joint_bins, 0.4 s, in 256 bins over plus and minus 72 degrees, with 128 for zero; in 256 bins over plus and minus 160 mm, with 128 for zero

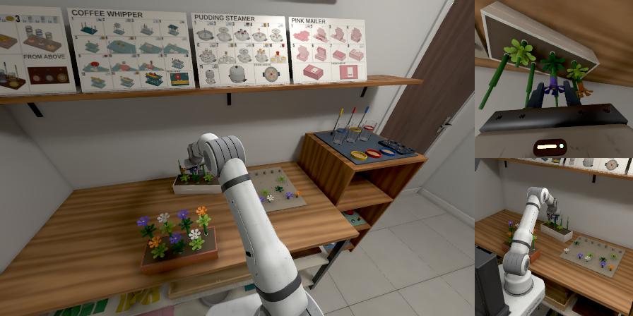R joints -17 47 74 2 28 -4, 793 221 176, 48 16 -86, -33 94 -1, 38. Torso joints 536. Base. Camera 9 131 766, 81 -18 -56, -21 -98 0

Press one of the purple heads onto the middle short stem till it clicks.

128 129 128 128 127 128 65 128 128 128 128
